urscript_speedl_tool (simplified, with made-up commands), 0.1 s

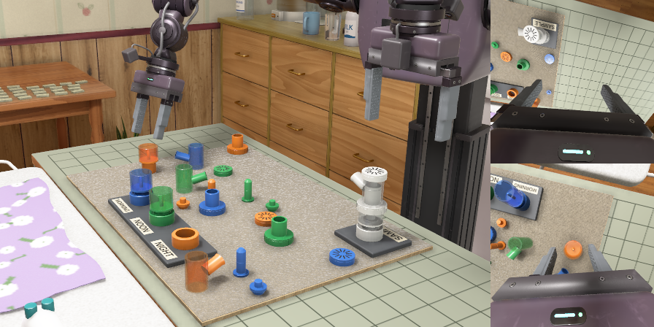R -205 409 1301, -22 94 -27, -76 0 65, 58. L 220 246 836, 0 100 0, 61 0 -79, 110. Base. Camera 1371, 0 35 94, 100 -1 0

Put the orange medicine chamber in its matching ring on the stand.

right: speedl(in_tool([0.000, 0.000, 0.000, 0.00, 0.00, 0.00]), a=5)
right: rq_move(120)
left: speedl(in_tool([0.000, 0.000, 0.000, 0.00, 0.00, 0.00]), a=5)
left: rq_move(0)
set_base([0.000, 0.000, 0.00])
